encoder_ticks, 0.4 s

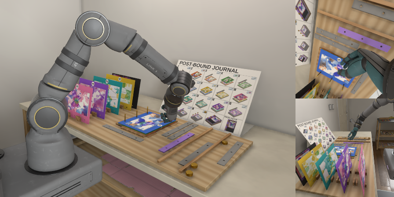R joints 33 21 -3 105 46 64 55, 479 -106 940, 47 85 -25, -2 -27 -96, 13, tips 13 26 105, 18 53 106, 3 52 105. Torso joints 489. Base. Camera -279 -631 1254, 75 60 -28, 64 -77 5
2421,2286,2012,3243,2572,2773,2672,13,13,26,105,18,53,106,3,52,105,489,0,0,2048

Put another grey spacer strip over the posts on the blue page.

2421,2287,2012,3243,2572,2772,2672,60,13,-11,103,13,89,104,5,36,65,489,0,0,2048
